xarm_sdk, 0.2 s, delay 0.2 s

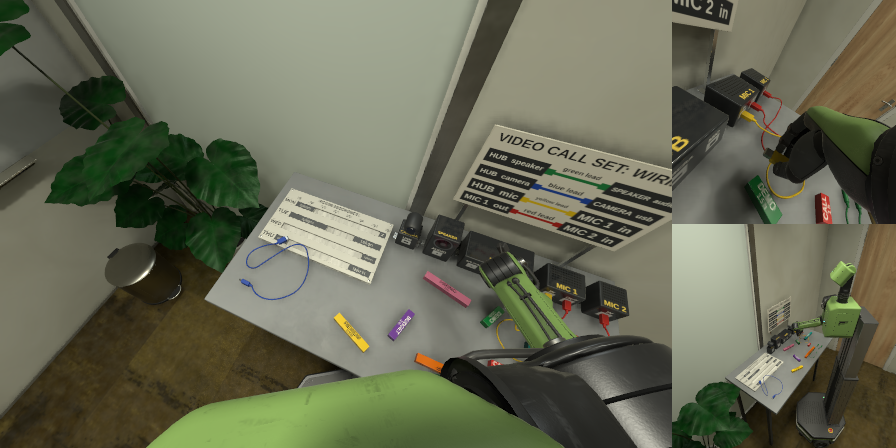R 254 -513 81, -1 -13 -99, -55 -83 12, 12, tips 15 33 124, 23 60 125, 6 59 125, -10 43 55. Base. Head -9 57. Camera 119 -11 818, 53 -8 -84, -15 -99 0
arm.set_servo_cartesian([254.4, -512.7, 81.4, 173.2, -3.7, -33.3])
arm.set_gripper_position(105)
arm.move_thumb(15.3, 32.5, 124.4)
arm.move_index(23.2, 59.6, 124.7)
arm.move_middle(6.3, 59.1, 124.8)
arm.move_ring(-9.9, 43.1, 55.3)
base.move(0.0, 0.0, 0.0)
head.move(-8.6, 57.3)

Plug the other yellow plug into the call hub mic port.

arm.set_servo_cartesian([257.4, -514.2, 44.7, 176.8, -4.1, -31.5])
arm.set_gripper_position(0)
arm.move_thumb(16.7, 51.5, 118.2)
arm.move_index(21.9, 49.7, 121.0)
arm.move_middle(5.9, 50.7, 121.3)
head.move(-8.5, 57.3)
